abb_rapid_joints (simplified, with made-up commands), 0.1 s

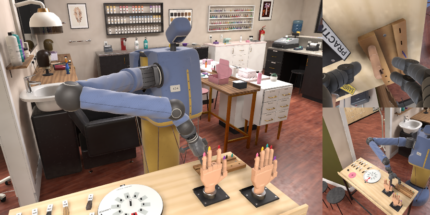R joints 103 59 -109 129 -50 8 14, 604 -154 84, 4 50 -86, -84 48 24, 56, tips 0 -40 176, 15 38 178, -15 38 178. Torso joints 659. Base. Camera 1357 -831 767, -81 45 -36, 50 87 -2
MoveAbsJ [103.1,59.3,-109.3,128.8,-50.4,8.2,13.6], v10, fine, tool0;
g_MoveTo 55.5;
Set_thumb [0.0,-39.7,176.4];
Set_index [15.2,38.1,177.7];
Set_middle [-15.2,38.4,177.9];
Set_torso [658.8];
Set_base [0.0,0.0,0.0];

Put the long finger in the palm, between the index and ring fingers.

MoveAbsJ [103.2,59.3,-109.3,128.9,-50.4,8.2,13.6], v10, fine, tool0;
g_MoveTo 49.3;
Set_thumb [0.0,-30.8,178.4];
Set_index [15.2,32.1,179.7];
Set_middle [-15.2,38.1,177.8];
